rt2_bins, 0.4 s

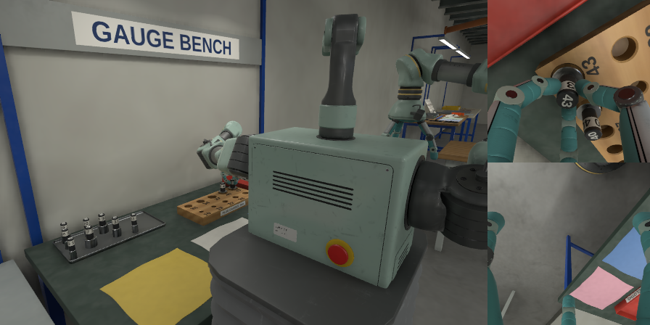R 453 -21 1181, 0 0 -100, 0 100 0, 142, tips 0 -82 147, 71 41 147, -71 41 147. L 456 670 932, 0 0 -100, -1 -100 0, 18, tips 0 16 146, 16 -9 146, -14 -8 146. Base. Camera -481 -213 1372, 73 63 -26, 65 -76 0

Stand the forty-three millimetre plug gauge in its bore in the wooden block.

0 128 128 128 128 128 128 0 128 128 128 128 128 128 128 128 128 128 128 128 128 128 128 205 128 142 133 145 119 136 112 120 136 128 128 128
